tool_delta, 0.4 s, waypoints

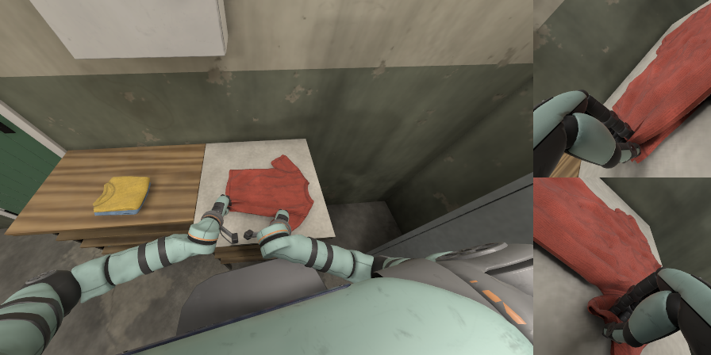R 53 610 226, 2 100 5, 37 -6 93, 8, tips 12 27 105, 18 47 106, 3 48 106. L -134 602 295, 4 92 39, -9 39 -92, 1, tips 13 -30 105, 18 -44 106, 3 -44 106. Base. Head -14 52. Camera 624, 1 82 58, 100 -1 0

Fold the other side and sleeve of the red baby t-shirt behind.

R500505501501500500492t500510500i500492499m500491499 L499502500497500500499t500492498i500508497m500506500 B500500500 E500500
